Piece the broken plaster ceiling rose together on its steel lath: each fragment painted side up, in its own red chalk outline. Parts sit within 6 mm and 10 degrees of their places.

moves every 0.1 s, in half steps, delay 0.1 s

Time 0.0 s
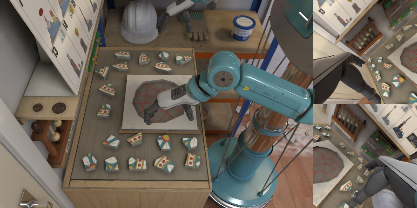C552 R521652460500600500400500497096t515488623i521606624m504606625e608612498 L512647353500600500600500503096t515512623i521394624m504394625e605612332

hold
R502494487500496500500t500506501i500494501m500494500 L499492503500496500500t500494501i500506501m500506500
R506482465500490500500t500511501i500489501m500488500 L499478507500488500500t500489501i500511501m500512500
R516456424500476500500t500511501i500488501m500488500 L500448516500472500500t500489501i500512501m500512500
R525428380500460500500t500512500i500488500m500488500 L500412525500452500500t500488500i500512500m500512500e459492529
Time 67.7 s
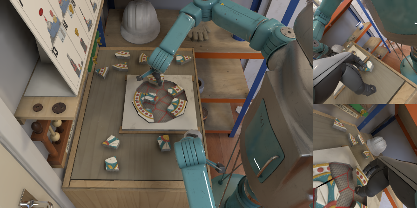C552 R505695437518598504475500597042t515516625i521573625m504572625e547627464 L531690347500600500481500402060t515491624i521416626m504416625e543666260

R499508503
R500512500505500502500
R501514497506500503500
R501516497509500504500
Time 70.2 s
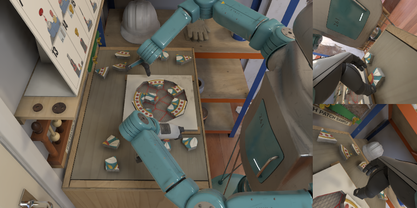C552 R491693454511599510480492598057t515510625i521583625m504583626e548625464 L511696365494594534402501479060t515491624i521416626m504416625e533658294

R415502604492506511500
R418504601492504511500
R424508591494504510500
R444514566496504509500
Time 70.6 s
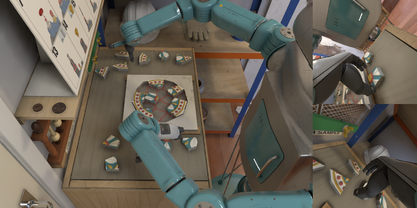C552 R473694476505600502485498599057t515510625i521583625m504583626e546628462 L511696365493594534402500479060t515491624i521416626m504416625e533658294

R465518541
R484512520500500504500
hold
hold
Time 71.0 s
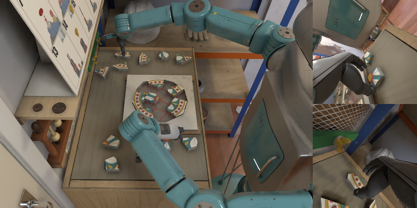C552 R465696486501600500487500599057t515510625i521583625m504583626e540633455 L511696365493594534402500479060t515491624i521416626m504416625e533658294

R499502498
R499504498t500503500i500497501m500497500
R499516498t500506500i500494501m500495500
R497528499500502500500i500495500m500495500
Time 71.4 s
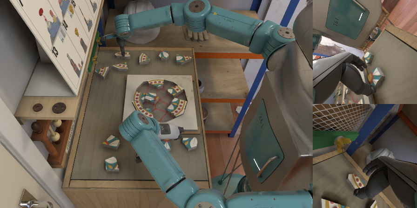C552 R465697486500600500487500599056t515511625i521582625m504582626e540633456 L511696365493594534402500479060t515491624i521416626m504416625e533658294

R497534499t500505500i500495500m500494500
R499530498t500504500i500494500m500494500
R502518499t500504500m500494500
Rt500504500i500494500m500494500
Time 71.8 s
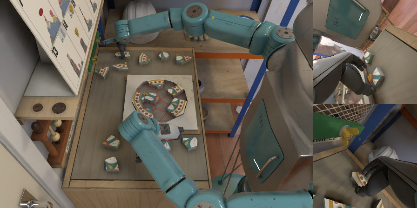C552 R464703486500600500488500599043t516517625i521575626m504575626e539637453 L511696365493594534402500479060t515491624i521416626m504416625e533658294

R500500500t500505500i500493500m500494500
Rt499500500i500493500m500499500
Ri500493499
Rt500505499i500497499m500497499
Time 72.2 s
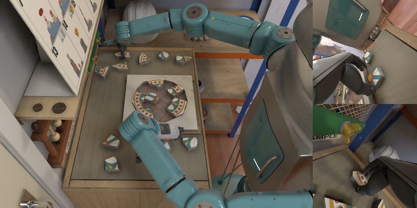C552 R465704486500600500487500599036t516519625i521568626m504570626e539637453 L511696365493594534402500479060t515491624i521416626m504416625e533658294

Rt501511498i500496499m500496499
Rt501512498
Rt501511498i499495499m500496499
hold
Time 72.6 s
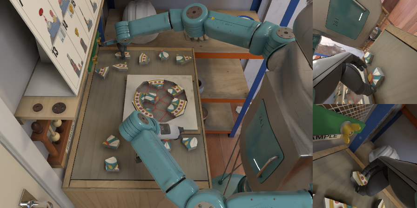C552 R465704486500600500488500599034t515520624i522567626m504570626e539637453 L511696365493594534402500479060t515491624i521416626m504416625e533658294

hold
R500498500e499492498
R500478500
R499454498500498500500
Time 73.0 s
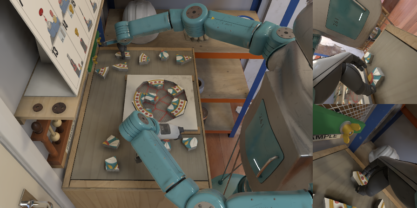C552 R465704486500600500488500599034t515520624i521568626m503570626e539636453 L511696365493594534402500479060t515491624i521416626m504416625e533658294

R505452497500490500500
R511462492500478500500
R523478483500456500500
R535490472497434499500
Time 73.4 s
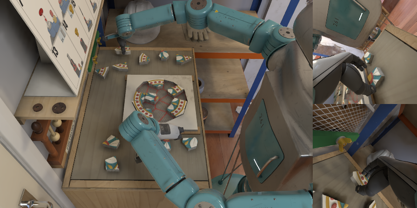C552 R466695485500600501479499598034t515520624i521568626m503570626e543630459 L511696365493594534402500479060t515491624i521416626m504416625e533658294

R545496465497420499500e591482576
R546498459500408500500
R547500457500402500500 L500500500
R547502457497400499500
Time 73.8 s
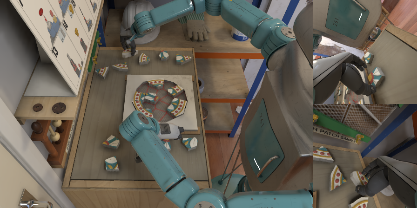C552 R473693479500600500437500578034t515520624i521568626m503570626e561627475 L511696365493594534402500479060t515491624i521416626m504416625e533658294

R541500458497402499500
R536500461500406500500
R532500462500412500500
R526500464497414499500
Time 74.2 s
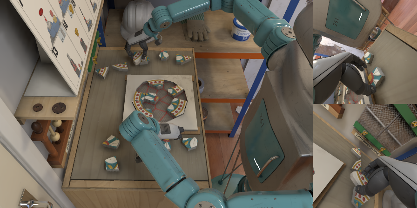C552 R483694469500600501400500507034t515520624i521568626m503570626e577629481 L511696365493594534402500479060t515491624i521416626m504416625e533658294

R524500464497416499500
R521500462498412501500
R519500458500408500500e464498487
R515500456499404498500e448496478
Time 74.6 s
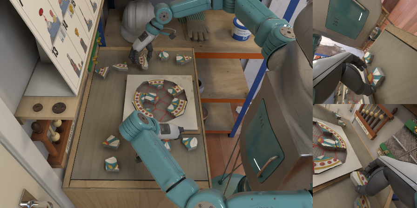C552 R489694461500600501415500447034t515520624i521568626m503570626e577630482 L511696365493594534402500479060t515491624i521416626m504416625e533658294

R511498456500400500500
R508500455500398500500
R506500456500400500500
R501500454500400500500e411504439
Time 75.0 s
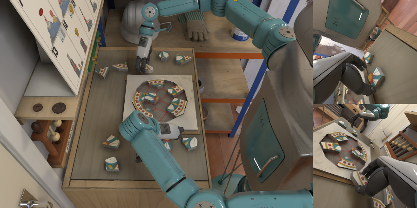C552 R492693451500600500473500404034t515520624i521568626m503570626e564631476 L511696365493594534402500479060t515491624i521416626m504416625e533658294

R498500454500400500500e410502428
R496498454502400499500e411504418
R494500455502400499500e421506411
R492502455502402499500e431504408
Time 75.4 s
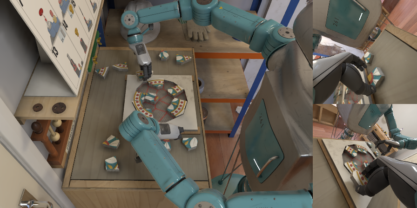C552 R491693441500600500545500411034t515520624i521568626m503570626e545632461 L511696365493594534402500479060t515491624i521416626m504416625e533658294

R491504457502406499500e443504410
R491506466500426500500e462502432
R496510480500454500500
R498508492503478501500
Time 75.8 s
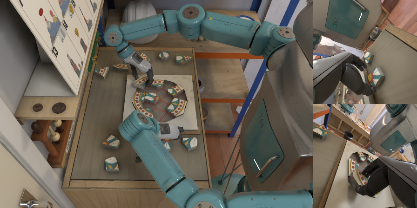C552 R489694432500600499590500457034t515520624i521568626m503570626e533633444 L511696365493594534402500479060t515491624i521416626m504416625e533658294

hold
R499500498500498500500
hold
hold
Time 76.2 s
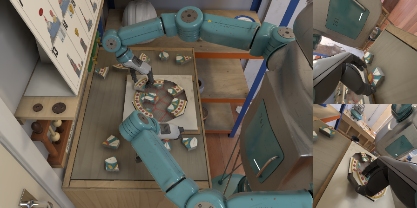C552 R489695431500600500594500467034t515520624i521568626m503570626e532633441 L511696365493594534402500479060t515491624i521416626m504416625e533658294

R505502502501498502500
R510506502501496502500
R507510501499498503500
R503516501500500504500
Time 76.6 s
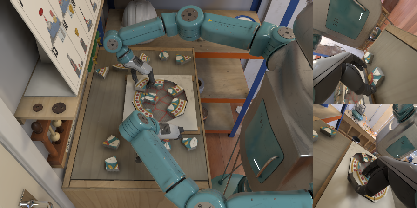C552 R490696431499600501595501469034t515520624i521568626m503570626e533633443 L511696365493594534402500479060t515491624i521416626m504416625e533658294

R500518500503500505500
R502516499503500505500
R502516499503500505500
R501514502502500504500
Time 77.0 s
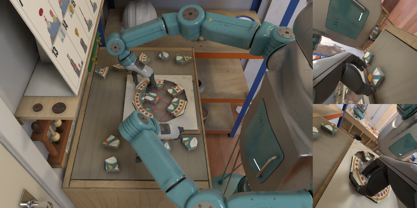C552 R490699431496600502595504469034t515520624i521568626m503570626e534634446 L511696365493594534402500479060t515491624i521416626m504416625e533658294

hold
R500502500
hold
hold
Rt500504499i500497499m500498499 L498518501t500494500i500505500m500505500
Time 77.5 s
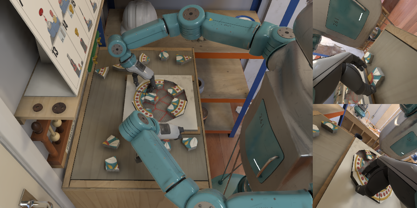C552 R490701431494600503595506469034t515520624i521568626m503570626e534634446 L511696365493594534402500479060t515491624i521416626m504416625e533658294

R498500501t500499500i500499500m500499500 L498536501
Ri500501500m500501500 L501542502i500505500m500505500
R500496500t500499500i500502500m500502500 L500534500498500501500t500496500i500505500m500505500
R500482500t500499500i500503500m500503500 L500518500t500496500i500505500m500505500
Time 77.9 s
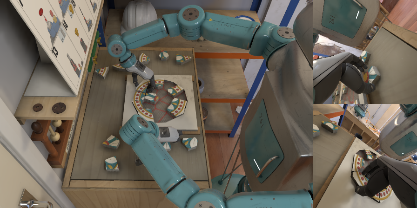C552 R490701431494600503595506469036t515518624i521568626m503570626e534634446 L511702365493594534402501479050t515486624i521421626m504421625e534660295

R498468501500502500500t500497500i500503500m500503500 L500506500t500496500i500505500m500505500
R497468504500510500500t500492500i500512500m500509500 Lt500496500i500506500m500505500
R495474507500524500500t500493500m500509500 Lt500496500i500506500m500505500
R487484514500552500500t500497500m501506499 Lt500500501i500506500m500502500
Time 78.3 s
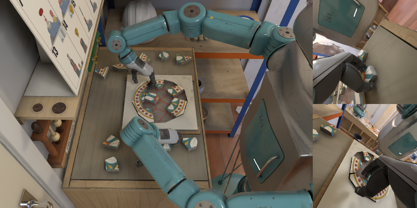C552 R490696432494600503594506466044t515515624i521573626m503575626e535632447 L511704365493594533402500479040t515482624i521427626m504427625e534661295

R482494521499578498500e512500518 Lt500497500i500502500
R480500526499592498500 Lt501492499i500503499
R478500527500596500500 Lt501490498m500501499
R478502527498598501500 Lt501489498i500506498m500504499
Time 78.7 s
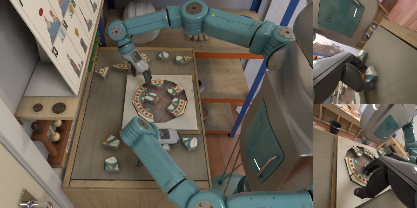C552 R487694436497600505565506424054t515512624i521581626m504581625e537632451 L511704365493594533402500479038t515482625i521429626m504428625e534661295

R478500527498598501500e546496561
R478498527498596501500e553492560 Lt500492499i499507499
R478498527498596501500e558488558 L500496500t500491499
R478500527498598501500e559486552 L500476500
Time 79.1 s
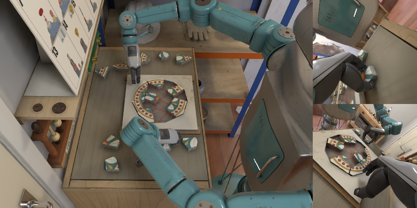C552 R482694442501600505498505400054t515512624i521582626m504581625e547632464 L511704365493594533402500479037t515480624i521429625m504428625e534661295

R478500527498598501500e560484545 L499454503
R480500526499598503500e552484538 L500452513500492500500
R480500526499594503500e542480528 L501462531500482500500
R484500520497576504500 L501478565500464500500e497490515
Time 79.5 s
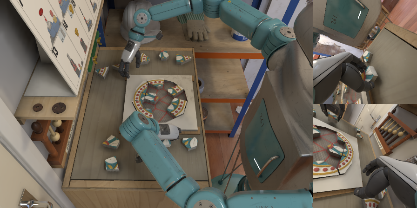C552 R478694448503600503432504427054t515512624i521582626m504581625e559628473 L511697367492594533403500476037t515481625i521429626m504428625e533658295

R487500514499558503500 L500490598502446499500e493478522
R490502515498550501500 L502498614502436499500e490464528
R490498515498550501500 L499498618500434500500e491452539
R488500516500562500500e500504500 L501500608500438500500e493450547
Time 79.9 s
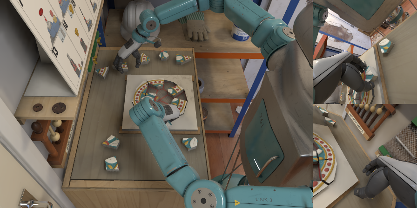C552 R474694452503600500406503467054t515512624i521582626m504581625e563625475 L510694385481594528417500444037t515481625i521429626m504428625e532653300

R483500518500572500500e495520498 L500504598503444501500e500460552
R481500524501582502500e481516490 L498506578503456501500
R480500526501592502500e469504480 L500508555501470502500
R478500527501598502500e454498468 L498508530501482502500
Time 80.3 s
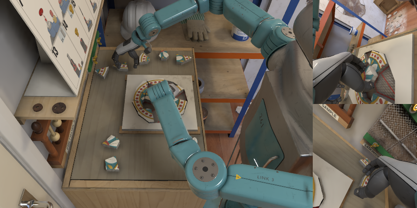C552 R471694456503600499402503518054t515512624i521582626m504581625e561627474 L510695405472594518446500416037t515481625i521429626m504428625e532645311

R476500527504598503500e440498455 L498506513
R477500526503598501500e434500444
R480504526503596501500e430504433
R484508522503578501500
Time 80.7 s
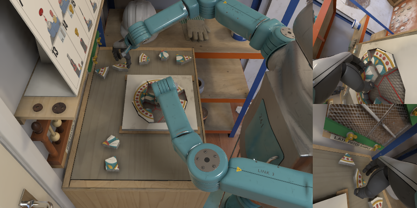C552 R467694462500600499438501578054t515512624i521582626m504581625e550627466 L510696409470594516453500412037t515481625i521429626m504428625e533644314

R489512513503550501500
R495512507500526500500
R499506503500510500500
hold
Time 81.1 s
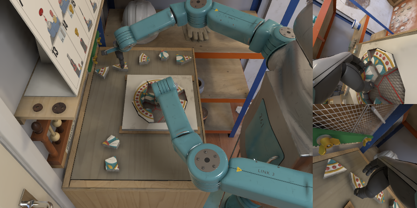C552 R464696465500600500474500597054t515512624i521582626m504581625e541629456 L510696409470594516453500412037t515481625i521429626m504428625e533644314

hold
R500500500500500500500 L502502499500498500500
L504506498500496500500
L504512498
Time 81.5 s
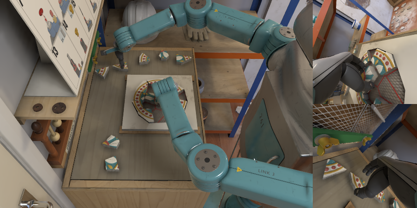C552 R464696465500600500475500597054t515512624i521582626m504581625e540629456 L510696409470594516453500412037t515481625i521429626m504428625e533644314

L501516497
L500520500
L501522502
L501518502
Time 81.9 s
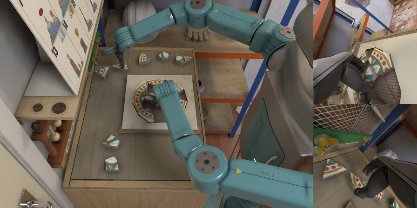C552 R464696465500600500476500597054t515512624i521582626m504581625e540629456 L511699409470594516454500411037t515481625i521429626m504428625e533646314

L501514502
hold
L500502500
hold
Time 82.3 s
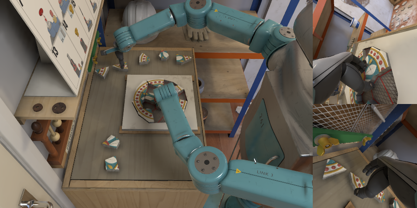C552 R464697465500600500475500597054t515512624i521582626m504581625e540629456 L511702409470594516454500411037t515481625i521429626m504428625e534648314

hold
R500516500t500507500i500495499m500495500 Lt500495499i500503499m500502499
R502530499 Lt501500500i500501500m500501500
R502534499501500497500t500506500i500495500 Lt500501500i500499500m500499500
R500528500t500504500i500495500m500496500 L500496500t500501500i500498500m500498500
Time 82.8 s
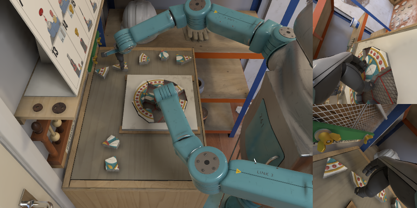C552 R464699465500600500476500597049t515515624i521579625m504579625e540631455 L511702409470594516454500411038t515481625i521429626m504428625e534648314

R500516500500500500500t500504500m500496500 L500480500t500502500i500497500m500497500
Rt500504500i500495500m500496500 L499462498t500503500i500497500m500497500
Rt500504500i500495500m500496500 L493460488498494496500t500505500i500493500m500495500
R500500500t500504500m500496500 L486468469496486493500t500502500
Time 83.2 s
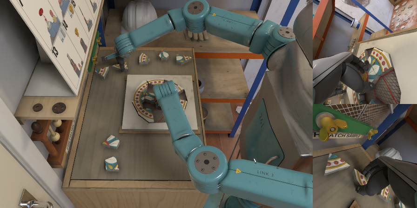C552 R464703465500600500476500597037t515521624i521573625m504573625e539633454 L511698409470594516454500411043t515484625i521426626m504425625e533646314

Rt500504500i500495500m500496500 L471476434495472487500i500496500
Rt500499500i500495500m500501500 L455482399493458479500i500499500e477474415
Rt500502500i500499500m499500500 L448486381493450474500e481476401
Rt500507498i500498499m500498499 L446488377495446473500e490482401
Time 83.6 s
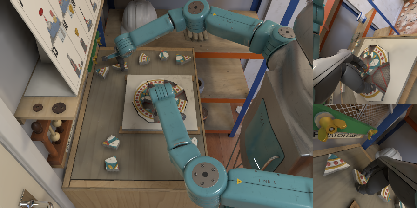C552 R464703465500600500476500597032t515522625i521568626m504571625e539633454 L505693395477597507473500404050t515486625i521421626m504421625e529641302

Rt501511498i500497499 L447490379498448471500e498488403
Ri500496499 L451490386500452475500
Rt500508499i500495499m500496500 L465494417501464481500
R500496500 L479496452501480488500
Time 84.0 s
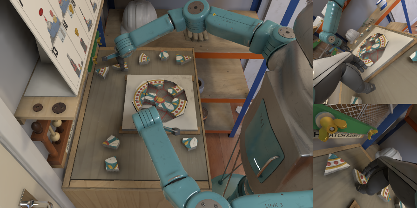C552 R464704465500600500476500597031t516524624i521569625m504571625e539633454 L494690369495600500511500401050t515486625i521421626m504421625e528638281

R500476500m500496499 L491498480500492496500
R502454499
R508452489500498500500
R518462474500494500500
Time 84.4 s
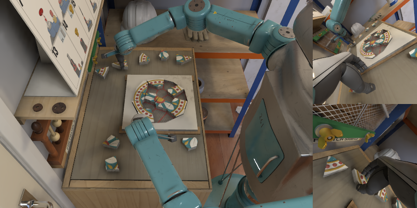C552 R465699465500600500476500597031t515524625i521568625m504571625e540631456 L491690363500600500520500402050t515486625i521421626m504421625e529638276

R539480445500488500500e519472524
R557492415500482500500
R569498400500478500500 L500500500
R572498396499476498500
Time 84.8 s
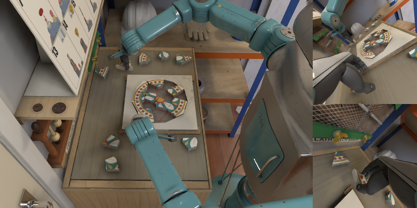C552 R472693453500600500467500594031t515524625i521568625m504571625e544626460 L491690363500600500520500402050t515486625i521421626m504421625e529638277

R572500396499476498500
R572500396499476498500e494494492
R573502395499476498500e488490486
R572500393499476498500
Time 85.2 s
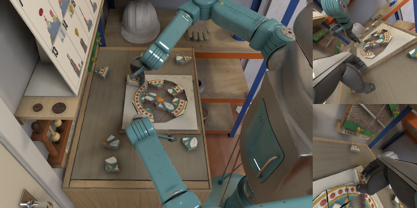C552 R487693431500600501451499587031t515524625i521568625m504571625e546624462 L491690363500600500520500402050t515486625i521421626m504421625e529638277

R572502393499476498500
R571502394499476498500
R570504397499476498500e460500446
R565506404499478498500e459500436
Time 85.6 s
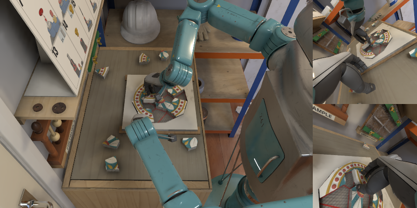C552 R503693409500600500436499577031t515524625i521568625m504571625e540625455 L491690363500600500520500402050t515486625i521421626m504421625e529638277

R547508432499486498500
R529508460499492498500
R512506484
hold
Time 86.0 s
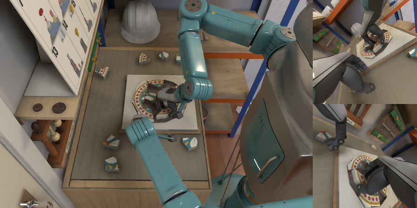C552 R513695393500600500428500569031t515524625i521568625m504571625e533625445 L491690363500600500520500402050t515486625i521421626m504421625e529638277

hold
R500500500
Rt501508498
R496504502
R493506504500502500500
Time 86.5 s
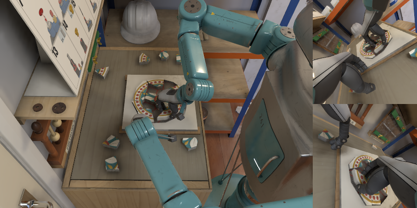C552 R513695393500600500427500569030t516524625i521568625m504571625e533626444 L491690363500600500520500402050t515486625i521421626m504421625e529638277

R495512503499502498500
R496516502498502496500
R498518501498500492500
R499516498498498492500
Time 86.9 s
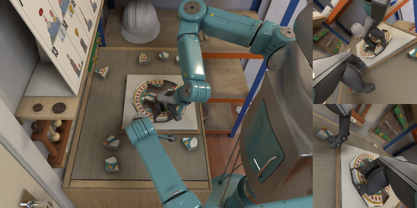C552 R512698393502600499428502570030t516524624i521568625m504570625e533627445 L491690363500600500520500402050t515486625i521421626m504421625e529638277

R499516498496498493500
R502514499497498495500
hold
R500502500
